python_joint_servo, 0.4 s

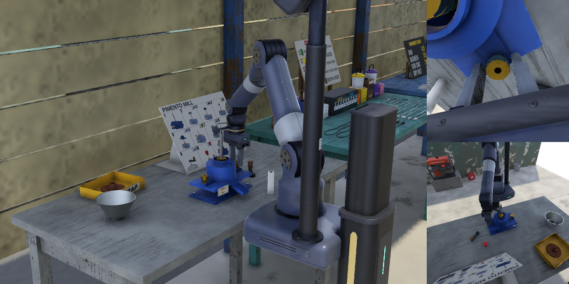R joints 27 42 86 0 53 -102, 479 -211 96, 0 0 -100, 97 -25 0, 37. Torso joints 520. Base. Camera -799 1441 817, 62 -73 -29, -77 -64 -1
arm.servo_j([0.464, 0.728, 1.496, -0.007, 0.918, -1.776])
arm.gripper.move(0.037)
torso.move(0.520)
base.move(0.000, 0.000, 0.000)

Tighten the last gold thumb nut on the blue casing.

arm.servo_j([0.466, 0.728, 1.498, -0.006, 0.914, -2.543])
arm.gripper.move(0.000)
